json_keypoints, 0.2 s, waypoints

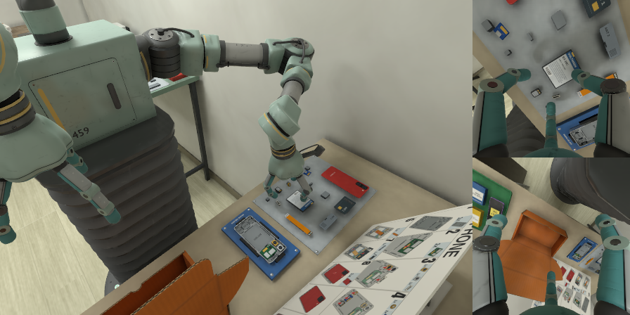R 312 -119 299, 0 0 -100, 0 100 0, 142, tips 0 -82 147, 71 41 147, -71 41 147. L 403 341 42, 11 18 -98, 99 -3 11, 74, tips 0 45 146, 39 -22 146, -40 -23 147. Base. Camera 684 -86 608, -57 48 -66, 67 75 -4
{"right": {"points": [312.7, -119.2, 418.7, 312.4, -200.4, 298.8, 312.4, -38.3, 298.6], "thumb": [0.0, -81.8, 146.7], "index": [70.7, 40.8, 146.7], "middle": [-70.7, 40.8, 146.7]}, "left": {"points": [389.6, 320.0, 158.8, 450.0, 339.7, 46.7, 356.4, 343.0, 36.4], "thumb": [0.0, 44.5, 146.5], "index": [39.0, -22.2, 146.2], "middle": [-39.6, -23.3, 147.0]}, "base": [0.0, 0.0, 0.000]}

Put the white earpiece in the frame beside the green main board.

{"right": {"points": [312.8, -119.2, 418.6, 312.5, -200.4, 298.7, 312.5, -38.3, 298.5]}, "left": {"points": [396.3, 312.5, 156.7, 440.3, 338.6, 42.4, 369.1, 329.1, 35.5], "thumb": [0.0, 33.5, 136.5], "index": [27.0, -16.2, 133.2], "middle": [-29.6, -17.3, 135.0]}, "base": [0.2, -0.1, 0.000]}
